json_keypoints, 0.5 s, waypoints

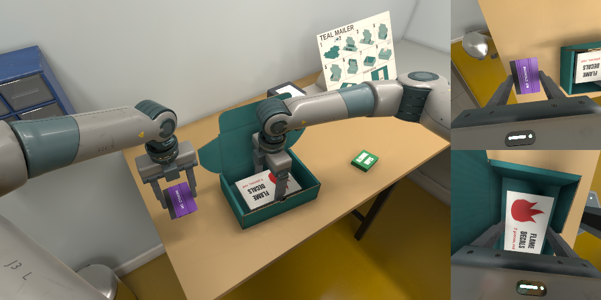R 570 1 46, 0 0 -100, -100 -5 0, 108. L 578 263 115, 0 0 -100, 6 -100 0, 71. Base. Camera 141 252 692, 68 -20 -71, -34 -94 -6
{"right": {"points": [570.3, 0.8, 165.5, 633.7, 4.1, 45.2, 505.7, -2.7, 45.8]}, "left": {"points": [578.4, 262.8, 235.1, 580.5, 217.4, 115.1, 575.4, 308.2, 115.1]}, "base": [0.0, 0.0, 0.000]}

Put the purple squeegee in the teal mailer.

{"right": {"points": [570.4, 0.9, 136.1, 641.4, 4.6, 15.8, 498.4, -3.0, 16.4]}, "left": {"points": [578.6, 262.8, 235.1, 580.6, 218.6, 115.0, 575.6, 307.1, 115.1]}}
